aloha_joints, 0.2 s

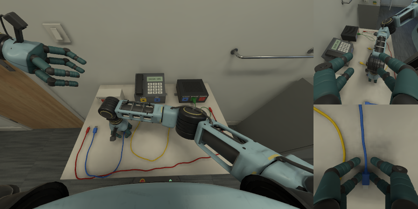R joints 61 -18 -84 64 62 -91 -7, 352 175 16, -7 0 -100, 4 100 0, 19, tips 19 -18 131, 19 17 131, -19 13 131, -19 -13 131. L joints 43 73 -11 108 -48 89 -133, 410 240 372, 9 -82 -57, -99 -13 2, 51, tips 19 33 131, 19 -34 131, -19 -34 131, -19 34 131. Torso joints 679. Base. Head -2 53. Camera 127 1 571, 60 -2 -80, -3 -100 0
[0.756, 1.268, -0.191, 1.878, -0.846, 1.555, -2.313, 0.46, 0.019, 0.033, 0.131, 0.019, -0.034, 0.131, -0.019, -0.034, 0.131, -0.019, 0.034, 0.131, 1.058, -0.321, -1.461, 1.111, 1.083, -1.596, -0.127, 0.17, 0.019, -0.018, 0.131, 0.019, 0.017, 0.131, -0.019, 0.013, 0.131, -0.019, -0.013, 0.131, 0.679, 0.000, 0.000, 0.000, -0.030, 0.925]

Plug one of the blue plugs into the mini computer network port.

[0.757, 1.267, -0.192, 1.878, -0.847, 1.555, -2.312, 0.46, 0.019, 0.034, 0.131, 0.019, -0.034, 0.131, -0.019, -0.034, 0.131, -0.019, 0.034, 0.131, 1.083, -0.288, -1.433, 1.180, 1.097, -1.638, -0.106, 0.17, 0.019, -0.018, 0.131, 0.019, 0.018, 0.131, -0.019, -0.037, 0.079, -0.019, 0.036, 0.079, 0.679, 0.000, 0.000, 0.000, -0.032, 0.923]
